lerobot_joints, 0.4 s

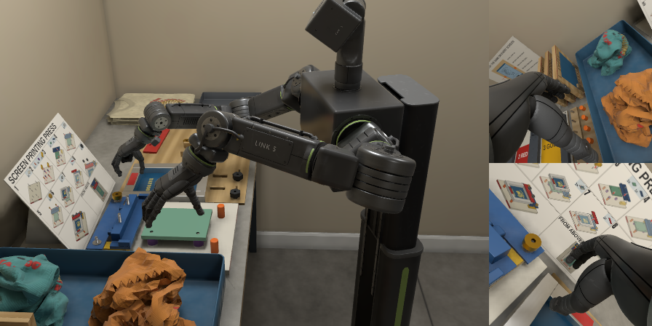R joints 38 46 -29 88 40 -69 24, 607 -345 117, 1 0 -100, 100 -6 1, 53, tips 13 7 105, 20 72 105, 5 72 105, -8 34 55, -18 33 50. L joints 144 65 -127 115 87 -67 49, 501 285 361, 0 0 -100, -100 0 0, 81, tips 13 10 103, 18 -89 104, 3 -90 105, -11 -90 102, -24 -88 86. Torso joints 791. Base. Camera 524 1185 962, -16 -86 -48, -98 19 -2
{"right_j1.pos": 37.6, "right_j2.pos": 46.2, "right_j3.pos": -29.0, "right_j4.pos": 88.5, "right_j5.pos": 40.5, "right_j6.pos": -69.0, "right_j7.pos": 23.7, "right_grip.pos": 66, "right_thumb_x.pos": 12.5, "right_thumb_y.pos": 6.5, "right_thumb_z.pos": 104.7, "right_index_x.pos": 19.9, "right_index_y.pos": 71.9, "right_index_z.pos": 105.1, "right_middle_x.pos": 5.0, "right_middle_y.pos": 72.5, "right_middle_z.pos": 104.8, "right_ring_x.pos": -8.0, "right_ring_y.pos": 33.8, "right_ring_z.pos": 55.2, "right_little_x.pos": -18.2, "right_little_y.pos": 32.6, "right_little_z.pos": 49.6, "left_j1.pos": 143.6, "left_j2.pos": 65.2, "left_j3.pos": -127.3, "left_j4.pos": 115.4, "left_j5.pos": 86.7, "left_j6.pos": -67.1, "left_j7.pos": 48.6, "left_grip.pos": 100, "left_thumb_x.pos": 12.7, "left_thumb_y.pos": 10.3, "left_thumb_z.pos": 103.3, "left_index_x.pos": 17.7, "left_index_y.pos": -89.1, "left_index_z.pos": 104.2, "left_middle_x.pos": 3.3, "left_middle_y.pos": -89.6, "left_middle_z.pos": 105.2, "left_ring_x.pos": -10.5, "left_ring_y.pos": -90.1, "left_ring_z.pos": 102.1, "left_little_x.pos": -23.7, "left_little_y.pos": -87.9, "left_little_z.pos": 85.7, "t1.pos": 790.6, "forward.pos": 0.0, "left.pos": 0.0, "turn_left.pos": 0.0}

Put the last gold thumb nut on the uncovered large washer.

{"right_j1.pos": 21.7, "right_j2.pos": 63.5, "right_j3.pos": -17.9, "right_j4.pos": 91.0, "right_j5.pos": 54.3, "right_j6.pos": -60.1, "right_j7.pos": 18.3, "right_grip.pos": 66, "right_thumb_x.pos": 12.6, "right_thumb_y.pos": 6.7, "right_thumb_z.pos": 104.6, "right_index_x.pos": 19.9, "right_index_y.pos": 72.1, "right_index_z.pos": 105.1, "right_middle_x.pos": 4.9, "right_middle_y.pos": 72.7, "right_middle_z.pos": 104.9, "right_ring_x.pos": -8.0, "right_ring_y.pos": 33.8, "right_ring_z.pos": 55.4, "right_little_x.pos": -18.1, "right_little_y.pos": 32.7, "right_little_z.pos": 49.3, "left_j1.pos": 143.5, "left_j2.pos": 65.2, "left_j3.pos": -127.3, "left_j4.pos": 115.4, "left_j5.pos": 86.6, "left_j6.pos": -67.1, "left_j7.pos": 48.7, "left_grip.pos": 100, "left_thumb_x.pos": 12.7, "left_thumb_y.pos": 10.3, "left_thumb_z.pos": 103.3, "left_index_x.pos": 17.7, "left_index_y.pos": -89.1, "left_index_z.pos": 104.2, "left_middle_x.pos": 3.3, "left_middle_y.pos": -89.6, "left_middle_z.pos": 105.2, "left_ring_x.pos": -10.5, "left_ring_y.pos": -90.1, "left_ring_z.pos": 102.1, "left_little_x.pos": -23.7, "left_little_y.pos": -87.9, "left_little_z.pos": 85.7, "t1.pos": 790.6, "forward.pos": 0.1, "left.pos": 0.2, "turn_left.pos": 0.0}
